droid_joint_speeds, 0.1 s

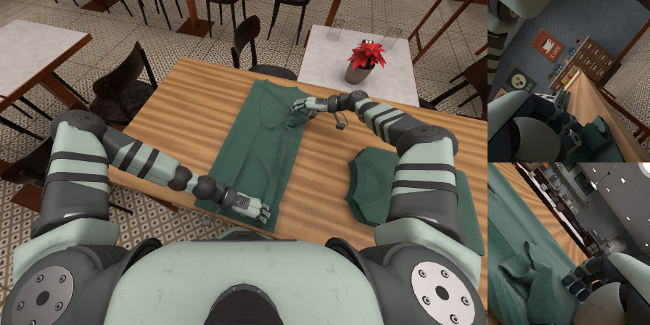R joints 86 40 50 49 -21 -57 -88, 615 -232 838, 13 40 -91, 29 86 42, 48, tips 12 9 104, 17 70 105, 3 70 105, -10 70 102. L joints 91 29 41 132 -14 -4 -124, 208 -55 834, -17 -51 -85, 27 80 -53, 0, tips 15 -40 102, 19 -50 106, 4 -46 104, -11 -43 102. Torso joints 686. Base. Head 0 63. Camera 118 -1 1399, 45 0 -89, 0 -100 0

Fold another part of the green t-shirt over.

[0.31, -0.14, -0.40, 0.17, 0.23, 0.19, 0.02, 0.40, 0.000, 0.000, 0.000, 0.000, 0.000, 0.000, 0.000, 0.000, 0.000, 0.000, 0.000, 0.000, 0.00, 0.00, 0.00, 0.00, 0.00, 0.00, 0.00, 1.00, 0.000, 0.000, 0.000, 0.000, 0.000, 0.000, 0.000, 0.000, 0.000, 0.000, 0.000, 0.000, 0.000, 0.000, 0.000, 0.00, 0.00, 0.00]
